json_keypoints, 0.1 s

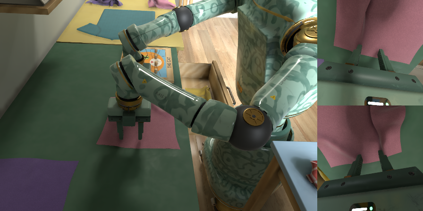R 589 94 786, 0 0 -100, 100 -5 0, 43. L 598 282 786, 0 2 -100, -100 4 0, 44. Base. Camera 577 760 1307, -9 -76 -65, -100 7 5
{"right": {"points": [589.7, 93.8, 905.8, 557.9, 95.6, 785.9, 621.1, 92.3, 785.8]}, "left": {"points": [597.9, 280.0, 905.7, 565.9, 283.1, 785.8, 629.8, 280.5, 785.7]}, "base": [0.0, 0.0, 0.000]}

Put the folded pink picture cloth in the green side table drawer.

{"right": {"points": [582.2, 98.7, 908.1, 548.0, 100.6, 788.1, 616.2, 97.1, 788.0]}, "left": {"points": [590.1, 277.5, 907.1, 555.1, 279.5, 787.4, 623.0, 276.7, 786.8]}, "base": [0.1, 0.0, 0.000]}
